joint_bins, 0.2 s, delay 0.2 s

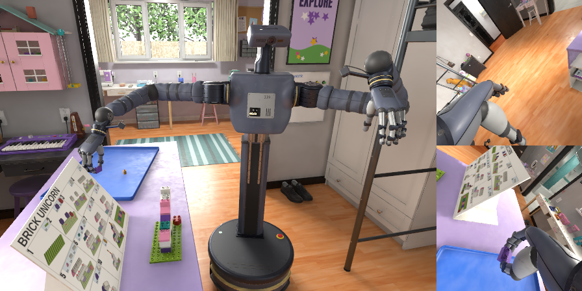R joints 96 106 -106 87 91 -43 -5, 386 -678 143, 0 -1 -100, 97 -26 0, 26, tips 15 25 124, 23 66 125, 7 66 125, -10 42 56, -22 42 51. L joints 81 61 -48 110 71 -97 40, 525 309 373, 0 0 -100, -100 0 0, 96, tips 15 12 123, 21 -106 124, 4 -106 125, -13 -107 122, -28 -104 102. Torso joints 706. Base. Camera 1285 -90 614, -93 -8 -36, -9 100 0

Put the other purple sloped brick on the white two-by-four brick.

129 126 132 136 141 118 104 29 128 128 128 128 128 128 128 128 128 128 128 128 128 128 128 128 128 128 128 128 128 128 255 128 128 128 128 128 128 128 128 128 128 128 128 128 128 128 128 128 128 128
